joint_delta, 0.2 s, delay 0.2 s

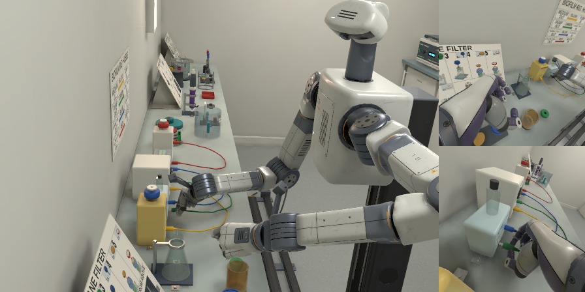R joints 13 11 -30 90 -32 -99 122, 530 -249 30, 39 -9 -92, -4 -100 9, 3, tips 17 32 107, 18 55 109, 6 46 62, -10 44 55, -23 42 51. L joints 60 97 -89 127 132 -19 -9, 380 261 243, -12 -70 -71, -99 17 0, 21, tips 17 -22 106, 17 -72 107, 6 -44 74, -10 -40 66, -21 -39 60. Torso joints 781. Base. Camera 515 1228 870, -8 -93 -37, -100 6 6

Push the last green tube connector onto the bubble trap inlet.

R509498502489502504498497t500507495i504482488m500500500r500500500l500500500 L500500500500500500500501t500500500m500500500r500500500l500500500 B500500500
